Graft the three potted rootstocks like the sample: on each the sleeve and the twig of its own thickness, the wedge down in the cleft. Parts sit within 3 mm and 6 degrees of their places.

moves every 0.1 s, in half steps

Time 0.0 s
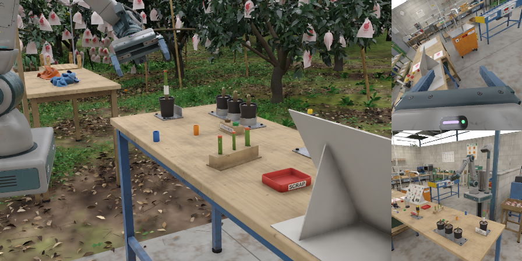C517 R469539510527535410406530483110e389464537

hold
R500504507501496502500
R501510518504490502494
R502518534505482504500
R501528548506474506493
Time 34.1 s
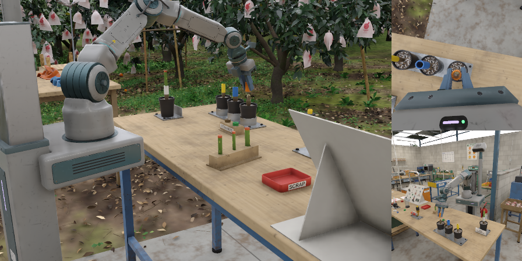C517 R554590688532590529568500427020e458508636

R505516504
R503518501
R501518497
R499518498
R500520500
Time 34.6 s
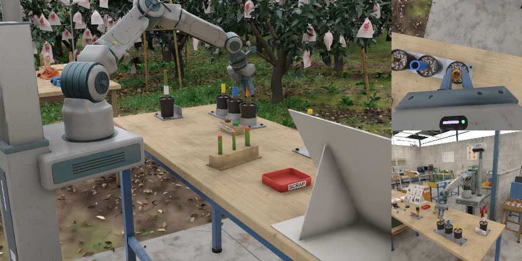C517 R554594688532590529568500427020e460510637

R500524500
R500524500
R500518500
R500508500
hold
hold
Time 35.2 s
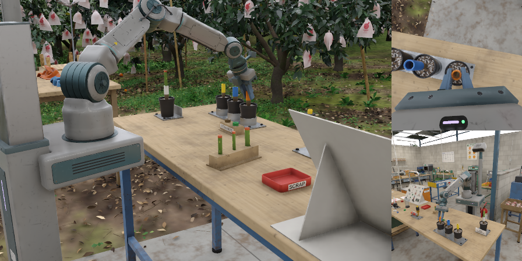C517 R554598688532590529568500427020e461512638

R500502500500500500521
hold
R500502500
hold
R496490498
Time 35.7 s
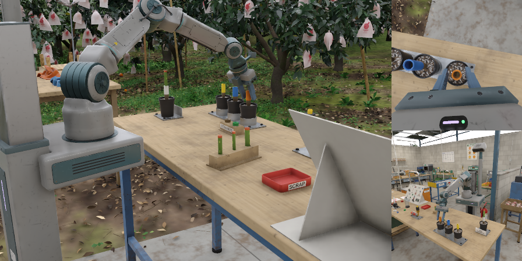C517 R554599688532590529568500427041e461512638

R490476492
R483460480500502500500
R475450461500506500500
R472458437502512499497
R472480414502520499500
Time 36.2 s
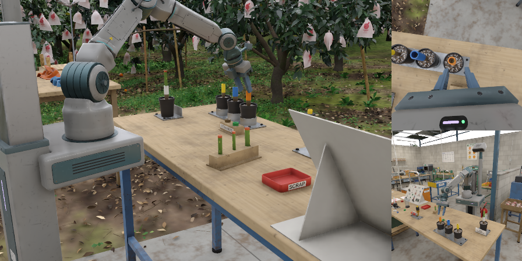C517 R549589678535589528563500423038e454502634

R473502400500526500500
R473512395500528500500
R473514393501528497500
R473512393501528497500
R473512393500528500497
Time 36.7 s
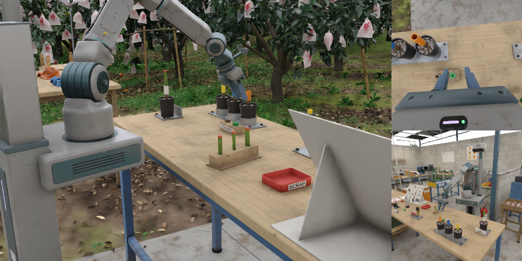C517 R542592650542589520542500409038e447490626

R472512394500528500500
R472514394499528498500
R472514394499528498500
R472514394502528499500
R473512393502526499500
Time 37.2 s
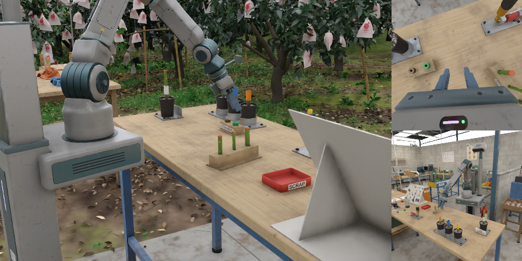C517 R535595622547588509518501402035e446481616

R473512395499526498497
R474512406499524498497
R477512414499522498500
R481510421500520500500e533474406
R482510431500518500500
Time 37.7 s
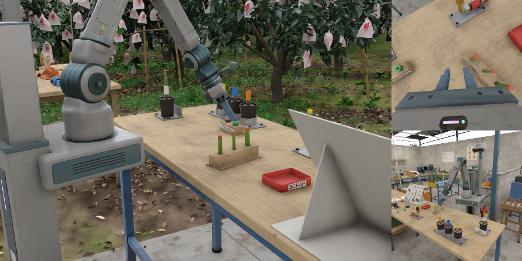C517 R530597599549587499498500400032e452473595

R483508440499516498500
R481508432499516498500
R477510418500520500500
R479510422502520499500
R484508442502516499500
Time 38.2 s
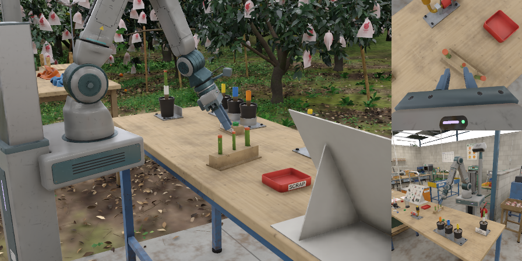C517 R525600581549587492482501402032e456470580

R490506464500510500500
hold
R498500497
hold
hold
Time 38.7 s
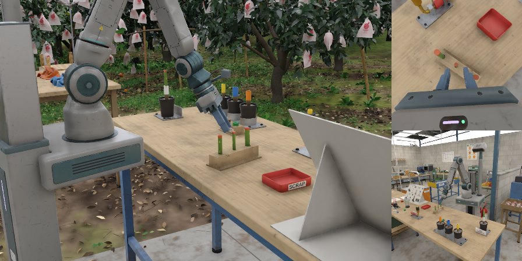C517 R524600578549587490479500402032e456470578

R512514500
R524530497500500500496
R532542495
R532544495500500500497
R525538495
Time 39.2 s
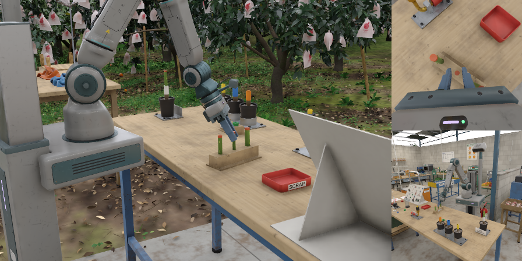C517 R530609577549587490479500402025e467475577

R517528497
R508514498
hold
hold
R500500500499500498484
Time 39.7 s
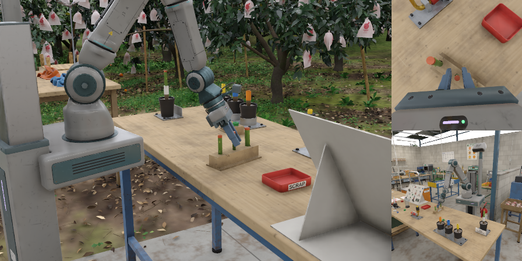C517 R532611577549587490479500402025e472478575

hold
R500500500500500500500
hold
hold
hold
R500482500500500500497
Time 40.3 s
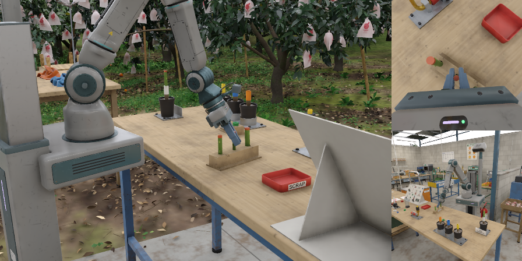C517 R532611577549587490479500402009e472478575

R500460500500500500507
R498438501
R499430505
R501444521500494500500
R501464537500490500500
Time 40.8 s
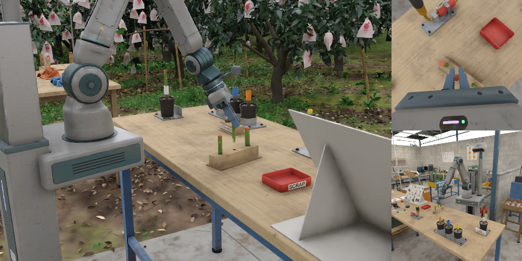C517 R532597579549586491481501402009e457471582

R501478541498488501500
R501480548500486500500
R502480573500480500500
R503482596500474500500
R504480616500470500500
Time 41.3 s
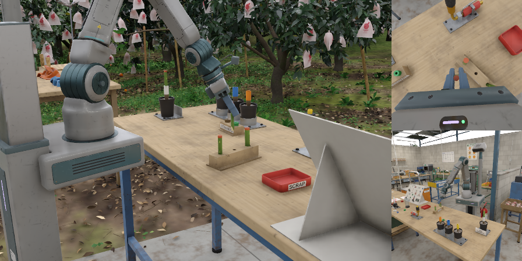C517 R532592598550587500499500400009e448473598

R500482614500470500500
R501482611500468500500
R502482613500468500500
R502482613500470500500
R502482613500470500500
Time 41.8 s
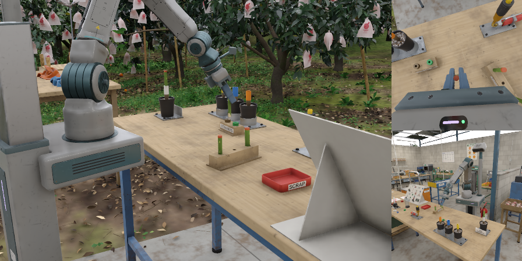C517 R532587627548587513527500404009e439477612

R499482612500468500500
R499482612500468500500
R499482612500468500500
R501482611500470500500
R501482611501470502500
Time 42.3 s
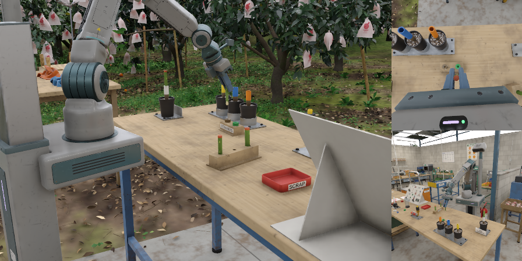C517 R531583654543587524550499413009e437481620

R501482611501468502500
R499482612500468500500
R498482610502468499500
R498482610502470499500
R502482608500470500500
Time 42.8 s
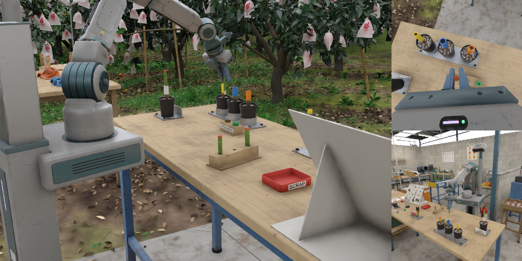C517 R531578685533587536574500433009e440488628

R500482609500470500500
R498482610500468500500
R498482610503468501500
R499484608501470502500
R499484603500472500500
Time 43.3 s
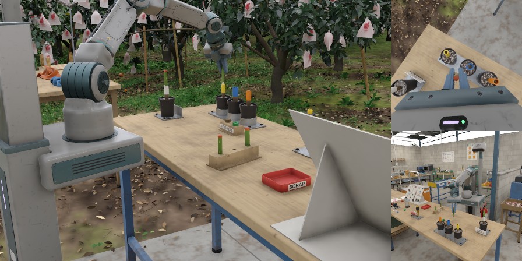C517 R530574714521588543590500456009e448501636

R498484594500472500500
R497488574502478499500
R501492548502486499500
R499494526
hold
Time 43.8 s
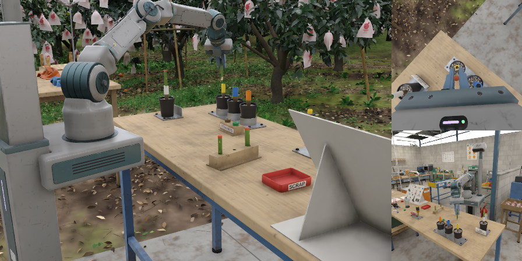C517 R529572728515588546595500468009e456513641

hold
hold
R503500510
R508504521502500499500
R511510526
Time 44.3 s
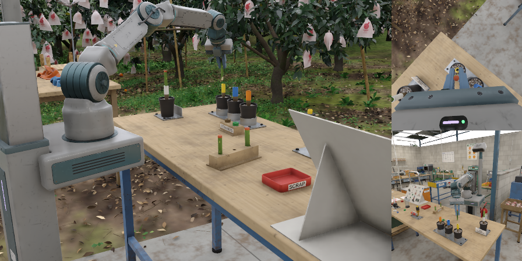C517 R530572731516587546595500468009e458516642

R508510525503500501500
R507512519
R504514511
R503516505
R498516501
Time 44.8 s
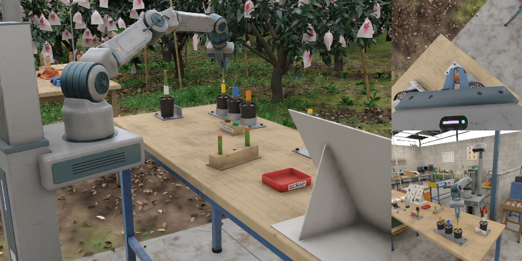C517 R531576734515587547595500468009e462523643

R500518500
R500520500
R502526499
R500528500
R499528498
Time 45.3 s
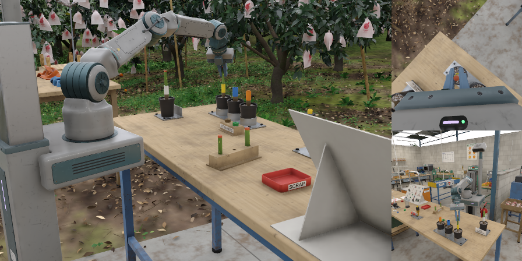C517 R531582734515587547595500468009e461524644

R500522500
R500512500
hold
R500504500
hold
R500504500500500500521
hold
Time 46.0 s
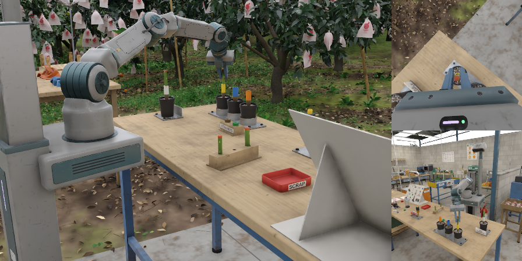C517 R531584734515587547595500468029e461525644

R500504500
hold
R499496498
R497482490
R495466480
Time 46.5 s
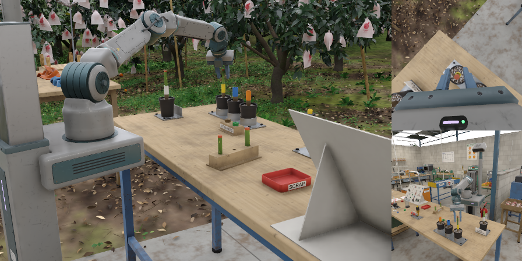C517 R531584734515587547595500468030e460523644

R491448461500502500500
R490446443
R494466420500506500500
R499496401498510501500
R502514390497510502500
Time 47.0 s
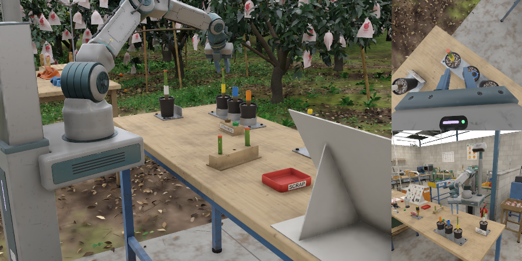C517 R530575714518587546593500463030e451504637

R503518387497510502503
R504520386498512501500
R504522386497512499500
R503522387496510500500
R503520387497510502500
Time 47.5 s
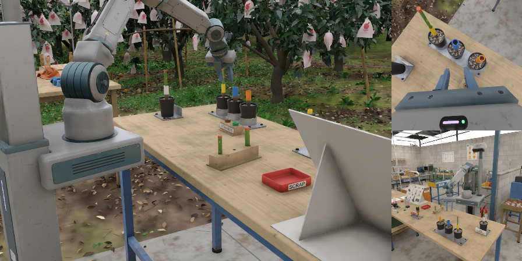C517 R531580688521588543590500456033e448490626

R504520386498512501500
R504520386498512501500
R501520388497512502500
R502520390497510502503
R504520389498510501500
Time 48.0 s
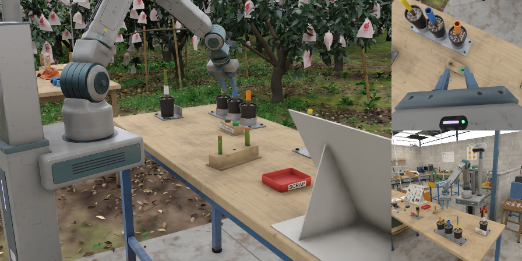C517 R532585656525589539584500446036e450481613

R503520387498512501500
R503520387497512502500
R503520387497510502500
R503522387499510503500
R503522387499512503500
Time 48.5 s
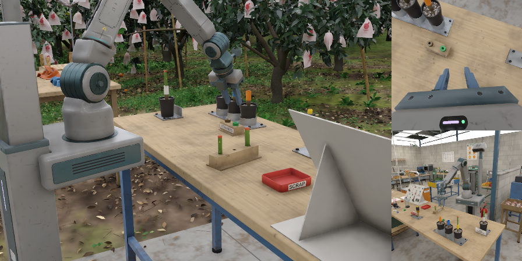C517 R533590629527589536579500439036e454476601

R501520388498512501500
R502520390498510501500
R503520387498510501500
R504520389497512502500
R501520392497512502500
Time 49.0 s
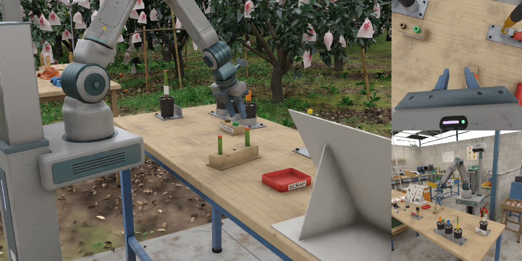C517 R534596597530590531572500430036e460475592

R502518401498510501500
R502514422
R502508448498504501500
R499504475
hold
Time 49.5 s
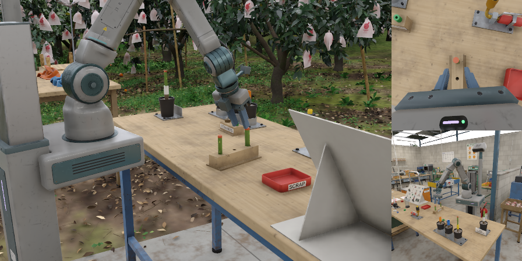C517 R535598582531591529568500427036e466477587

hold
R500500500
R503502501
R512514509
R523528519500500500497
R529540525
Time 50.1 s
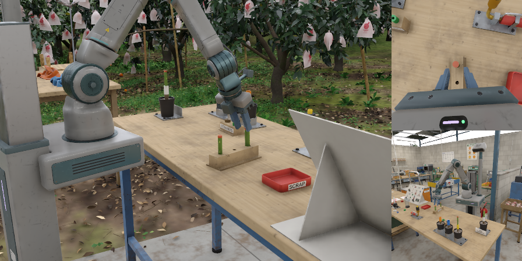C517 R537601584531591529568500427033e469479588

R529546525
R523542519
R514532512
R506516506
R501504502500500500497
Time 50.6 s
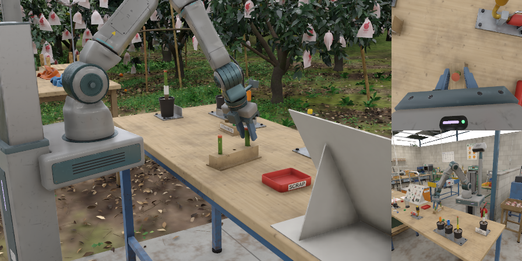C517 R542610589531591529568500427033e476486592

hold
R500500500500500500483
hold
hold
hold
R500482500500500500497
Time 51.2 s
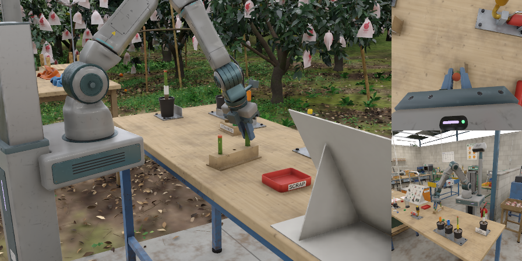C517 R542610589531591529568500427015e476486592

R500462500
R500440500
R499430505500502500500
R501432532500504500500
R500446563502506499500
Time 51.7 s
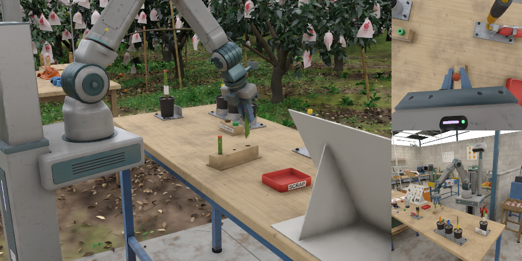C517 R542596591531591528567500426015e466478591

R499462589500510500500
R498474599500512500500
R497478604500512500500e461502556
R498480606500512500500
R498480606500512500500
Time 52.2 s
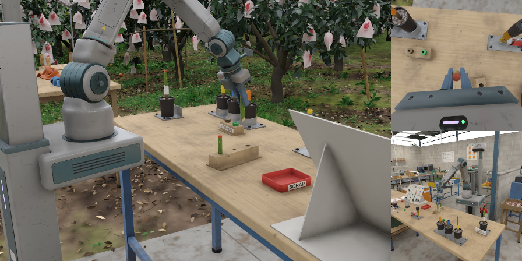C517 R541588619534591525559500419015e455477603

R500478605502512499500
R499478603502512499500
R497478604500510500500
R497480604500510500500
R497480604500512500500
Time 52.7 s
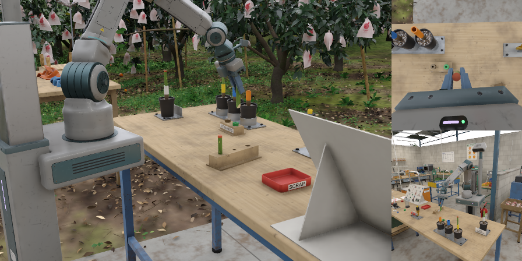C517 R540583643536591522552500414015e445483619

R497478604502512499500
R498478606502512499500
R497478604500512500500
R497480604500512500500
R497480604502512499500
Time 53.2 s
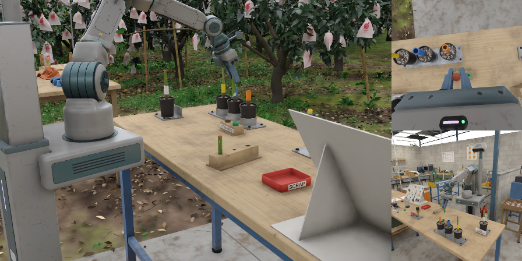C517 R538577673538591517541500409015e437495634

R499478603502510499500
R499478603500510500500
R497480604500512500500
R496482600502512499500
R498482590502510499500
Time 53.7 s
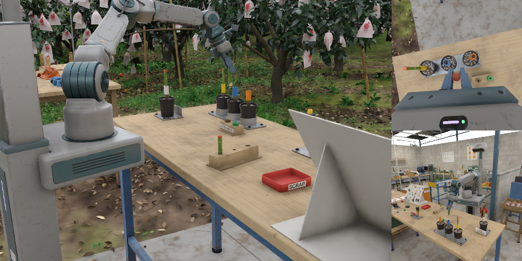C517 R537572700540591513531500405015e438510645

R499486568500506500500
R500490544500504500500
R499494522
R500498507
hold
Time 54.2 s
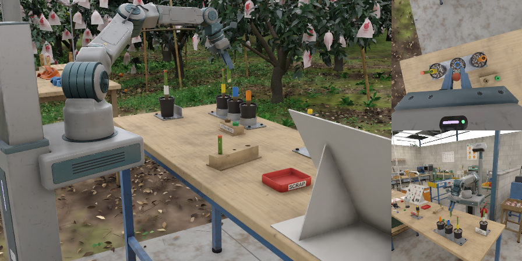C517 R537570708540591512529500404015e443517648

hold
R511500503
R521502504500502500500
R529508506
R529512506
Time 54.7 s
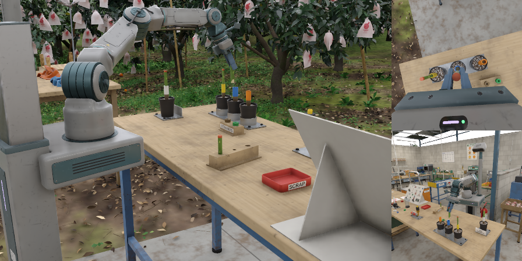C517 R541571709540591512528500404015e447520648

R521516504
R513516502
R504516500
R500518500
R500520500
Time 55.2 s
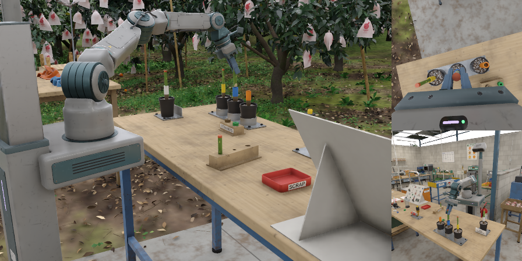C517 R543576710540591512528500404015e451523648

R500520500
R500524500
R500528500
R500528500
R500522500
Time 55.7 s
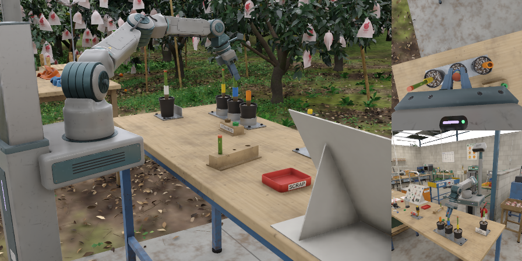C517 R544583710541591512528500404015e450525649

R499512498
hold
hold
R498504501500502500521
hold
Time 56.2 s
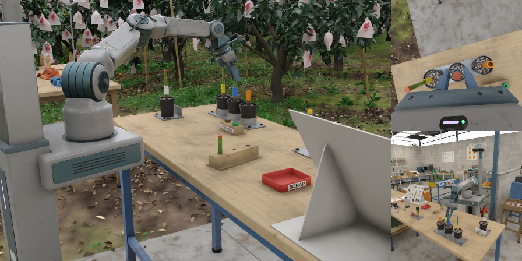C517 R543584709541591512527500404036e449526650

R500502500500500500500
R502498499
R500496500
R493484500
R484466496
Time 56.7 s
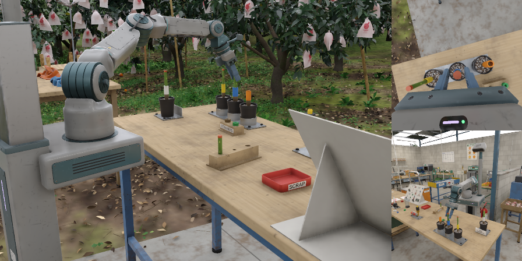C517 R543582709541591512527500404036e449525650

R474442492
R469430486
R464428470500502500500
R463442450500504500500
R469472425499506503500
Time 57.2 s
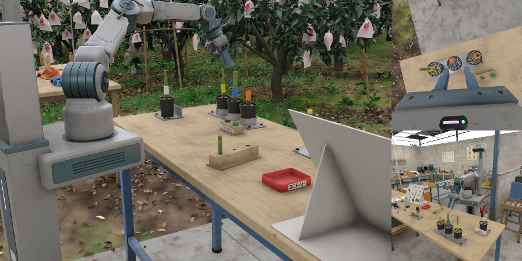C517 R534566701541590511526500403036e438512647

R476502405499508503500
R484520395499508503500
R483524394499508503500
R483526394499510503500
R483528394498510501500
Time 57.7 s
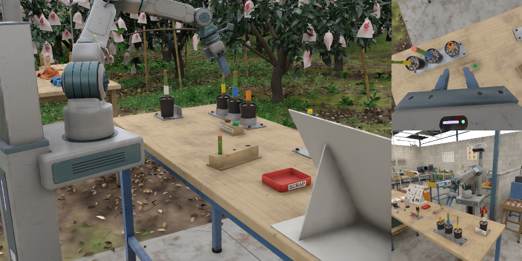C517 R530571674540591508519501402036e427499640

R483526394498510501500
R483526394498510504500
R483526394498510504500e495460464
R484526395499508503500e500460461
R482526395499508503500e501464462
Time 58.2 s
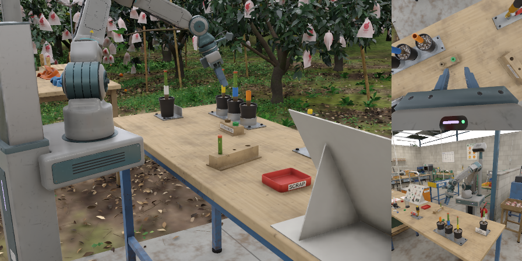C517 R526578647539592505511501401036e424489631

R483526394499510503500
R484526395498510501500
R484526395498508501500
R483526394499508503500
R483526394499510503500
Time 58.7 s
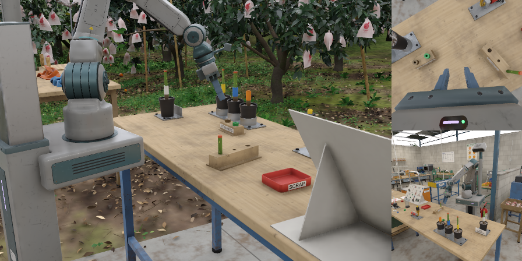C517 R522585619537593501503500400036e427480621

R483526394499510503500
R483526396499508503500
R482526395499508503500
R483526394499510503500
R482528395499510503500
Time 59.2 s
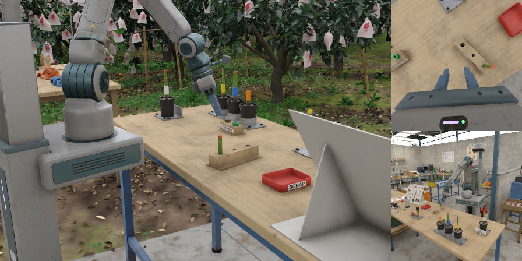C517 R518592592536593498495500400036e437473606

R483526396499508503500
R485524400501508502500
R484522407500508500500
R488518428498506501500
R492512451498504501500
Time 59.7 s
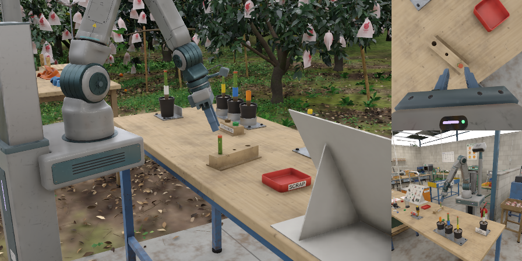C517 R514597569534594496489500401036e447469588

R496506477
hold
hold
hold
R507516503501500502497
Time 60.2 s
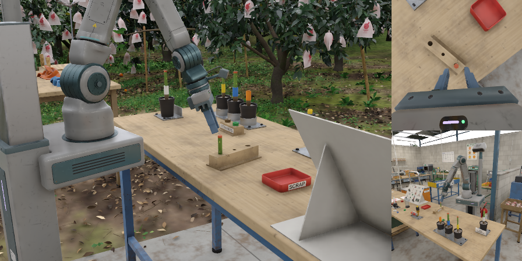C517 R514598568534594496488500401036e448469586

R514532503500500500494
R517542501
R515544498500500500500
R512538500e548524514
R513530502e537524527
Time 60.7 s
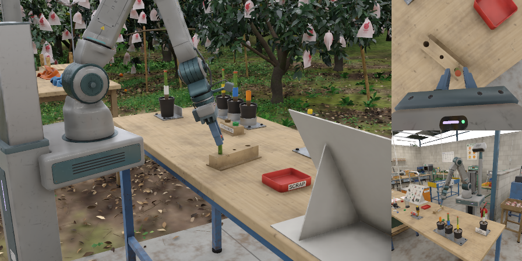C517 R518608568534594496488500401030e461473584

R509518499e523518523
R503508498500500500497e509510515
hold
R500498500500500500483
hold
